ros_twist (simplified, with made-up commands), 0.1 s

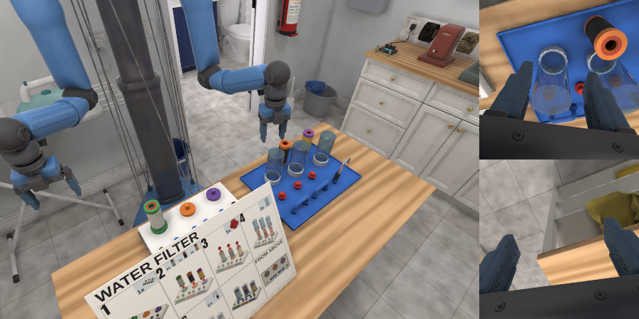R 351 -343 148, 0 0 -100, 0 100 0, 94. L 426 328 175, 6 1 -100, 25 97 2, 56. Base. Camera 973 -104 727, -63 35 -70, 47 88 2

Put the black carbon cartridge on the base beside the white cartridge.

right_twist: {linear: {x: 0.000, y: 0.000, z: 0.000}, angular: {x: 0.00, y: 0.00, z: 0.00}}
right_gripper: {position: 0.094}
left_twist: {linear: {x: -0.035, y: 0.191, z: -0.073}, angular: {x: -0.04, y: 0.18, z: 0.61}}
left_gripper: {position: 0.056}
cmd_vel: {linear: {x: 0.000, y: 0.000}, angular: {z: 0.00}}
